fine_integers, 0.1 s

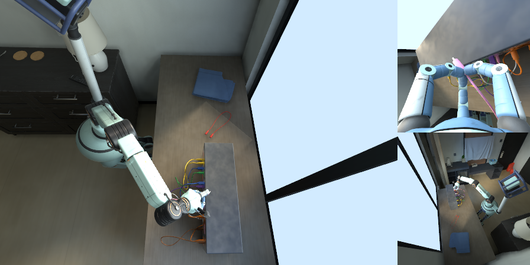R 417 -528 279, 61 23 -76, -72 -23 -65, 2, tips 0 -8 130, 9 3 133, -9 3 133. Base. Camera 324 -648 1208, 13 43 -89, 98 -20 5
41679,-52805,27898,-20283,14679,-5126,190,0,-759,12954,949,340,13263,-863,311,13284,0,0,0

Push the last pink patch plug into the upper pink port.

37649,-56185,26714,-19356,15869,-5793,0,0,-476,12839,-44,-71,12535,135,-101,12556,-6,-16,0
